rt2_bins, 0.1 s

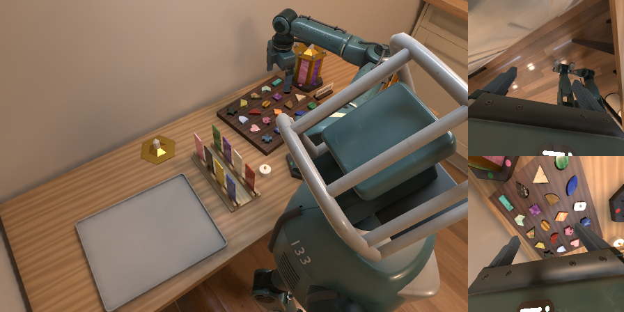R 151 -672 152, 1 0 -100, -49 87 -1, 109. L 311 362 233, 0 0 -100, 0 -100 0, 110. Base. Camera 208 295 922, 6 -62 -78, -99 -10 0

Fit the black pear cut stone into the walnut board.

1 128 128 128 128 128 128 1 128 128 128 128 128 128 0 128 128 128
